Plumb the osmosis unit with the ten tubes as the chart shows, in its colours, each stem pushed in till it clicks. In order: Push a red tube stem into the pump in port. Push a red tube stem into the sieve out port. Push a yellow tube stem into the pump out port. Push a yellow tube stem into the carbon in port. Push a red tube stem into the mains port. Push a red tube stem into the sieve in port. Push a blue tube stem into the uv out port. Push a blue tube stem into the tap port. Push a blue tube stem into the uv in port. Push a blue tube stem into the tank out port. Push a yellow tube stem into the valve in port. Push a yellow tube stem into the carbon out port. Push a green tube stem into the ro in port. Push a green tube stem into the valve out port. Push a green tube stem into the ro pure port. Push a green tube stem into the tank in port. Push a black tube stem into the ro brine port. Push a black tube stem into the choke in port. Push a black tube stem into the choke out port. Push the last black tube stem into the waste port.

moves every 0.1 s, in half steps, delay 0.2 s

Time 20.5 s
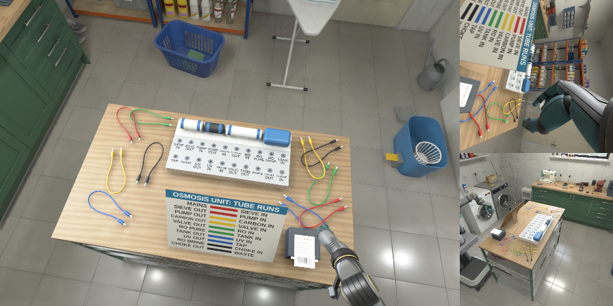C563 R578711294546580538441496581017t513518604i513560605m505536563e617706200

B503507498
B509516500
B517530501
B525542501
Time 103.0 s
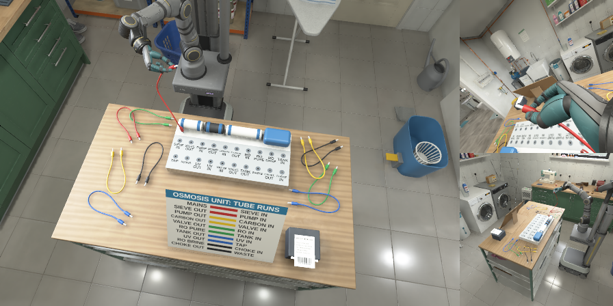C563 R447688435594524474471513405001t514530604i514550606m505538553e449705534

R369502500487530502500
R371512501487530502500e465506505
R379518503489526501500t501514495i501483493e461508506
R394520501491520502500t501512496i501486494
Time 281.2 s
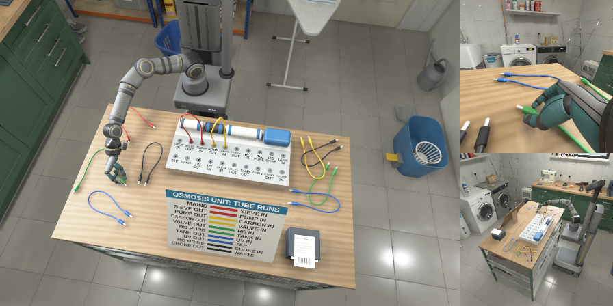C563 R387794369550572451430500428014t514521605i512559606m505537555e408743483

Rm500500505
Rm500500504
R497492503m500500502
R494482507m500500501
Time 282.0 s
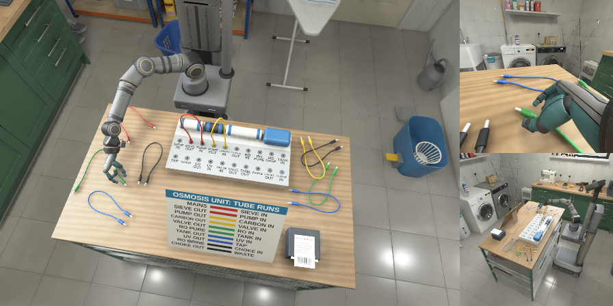C563 R385790370549572452430500429018t513518605i513561605m505536562e409741484

R490446537544524514500
R493436560548530516500
R497432584544530513500
R501432600536528506500
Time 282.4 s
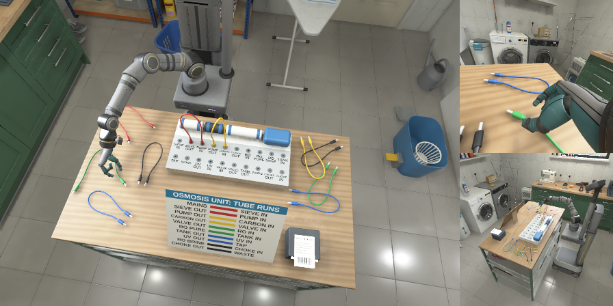C563 R383781377538585464422509438018t513518605i513561605m505536562e419730481

R505436607527520501500e546434557
R508436610517514499500
R513436610507508496500
R519436607500504492500
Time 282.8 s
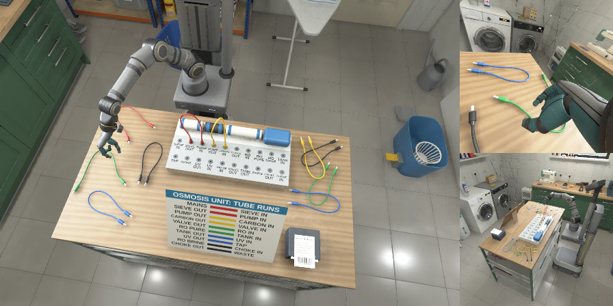C563 R383770395531591474414516452018t513518605i513561605m505536562e429717490

R522438604494498490500
R524440605491494489500
R507454606487490488500
R476478606480486488500
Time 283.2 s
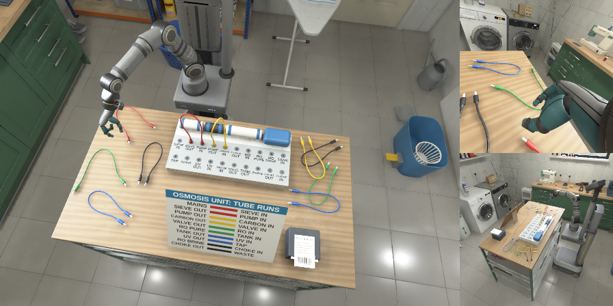C563 R386758414535589471414519453018t513518605i513561605m505536562e440708503

R444504603477484487500
R423522597474482489500
R412532591472482488500
R408538584470480489500
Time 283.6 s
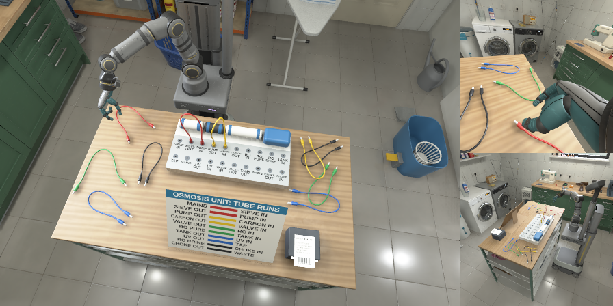C563 R380756432544582463420518443018t513518605i513561605m505536562e443706510

R404542581468480489500
R405544577465480490500e389562554
R411542570467482491500
R420538561469484493500
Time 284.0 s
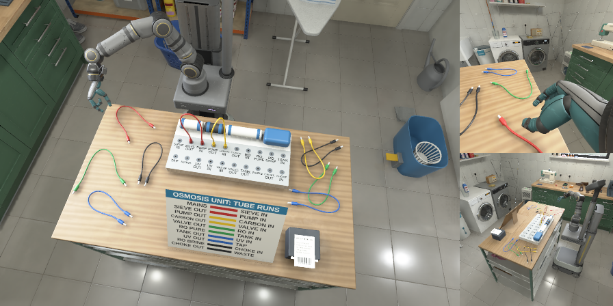C563 R364763446554571455428511431018t513518605i513561605m505536562e426713517

R437532547476488495500
R453526534484492498500
R469516522492496500500
hold
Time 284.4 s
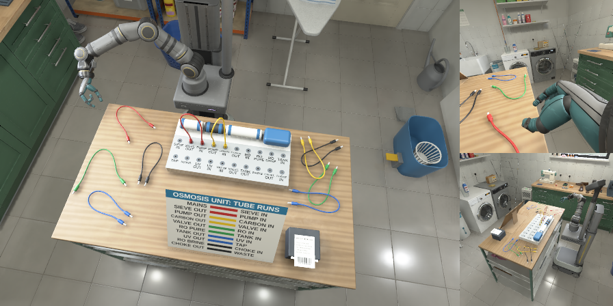C563 R351769455561561449435501424018t513518605i513561605m505536562e412726523

hold
hold
hold
hold
hold
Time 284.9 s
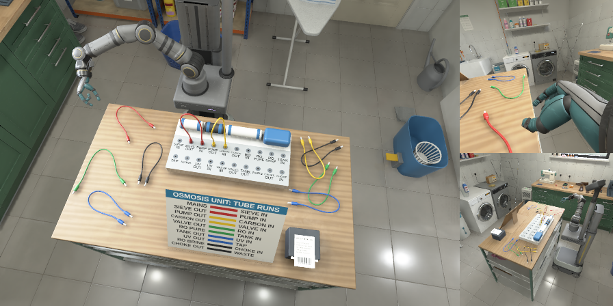C563 R349769457561560448435500424018t513518605i513561605m505536562e410728523

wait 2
B500503500
B500513500
R501498496 B500528500
B500543501
B500554501
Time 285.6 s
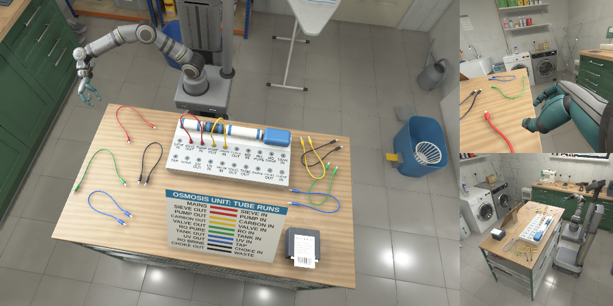C563 R353770456561560448435500424018t513518605i513561605m505536562e415728523

B500562501
B500566500
B500566500
B500561500
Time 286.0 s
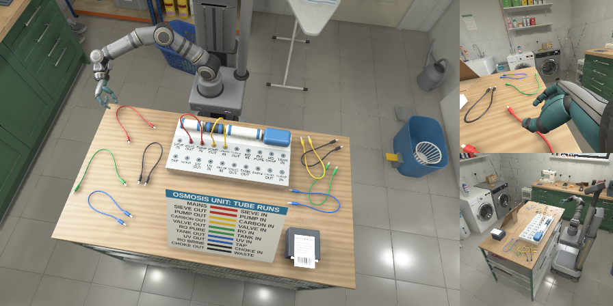C563 R377769452561560449435500424018t513518605i513561605m505536562e438728519

R500500500 B500553501
B500541501
B500527500
hold
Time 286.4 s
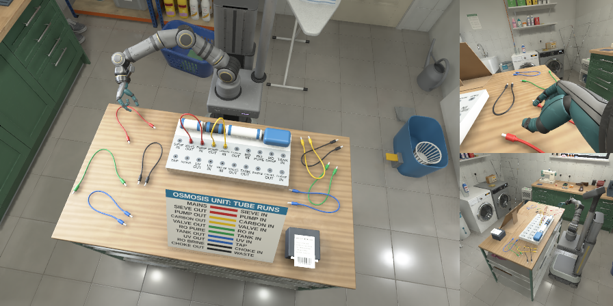C563 R399769449561561449436500424018t513518605i513561605m505536562e459728516

hold
hold
hold
hold
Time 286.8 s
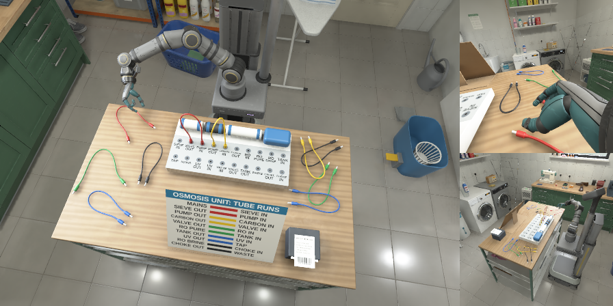C563 R401769448561560449435500424018t513518605i513561605m505536562e462728515

hold
R498502499
R490514507501498496500
R484530514500498494500
R489552509499500496500
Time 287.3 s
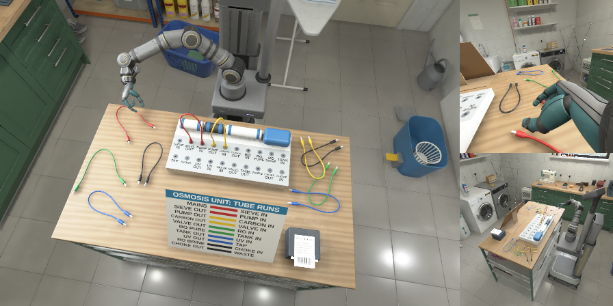C563 R401770449561560449435500424018t513518605i513561605m505536562e461728515

R504568499499502502500
R513568489501504504500
R513554489501502504500
R509530492
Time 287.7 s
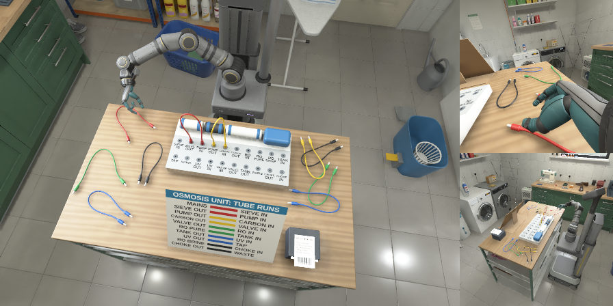C563 R400779450562559448436501424018t513518605i513561605m505536562e459732516

R504514495
hold
R501500498
hold
